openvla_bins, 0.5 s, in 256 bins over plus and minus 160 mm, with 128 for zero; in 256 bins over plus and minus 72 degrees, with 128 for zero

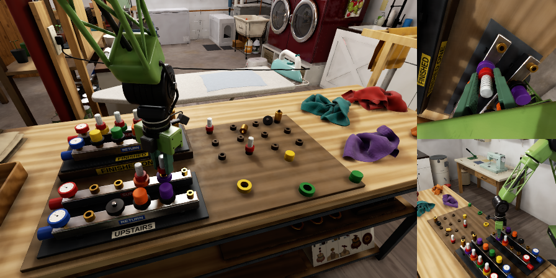R -122 85 598, 0 82 57, 87 28 -41, 29. Base. Camera 1367, 0 -81 -59

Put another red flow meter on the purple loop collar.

128 133 131 128 140 137 47 128 128 128
